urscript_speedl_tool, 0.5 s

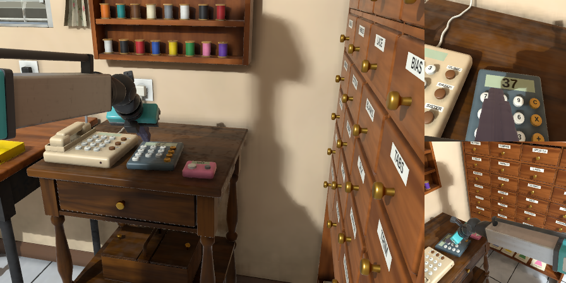R -193 388 1084, 7 69 72, 99 0 -10, 0. Camera 455, 0 35 94, 100 0 0

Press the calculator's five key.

speedl(in_tool([-0.050, 0.022, 0.019, -0.02, -0.02, 0.01]), a=5)
rq_move(255)
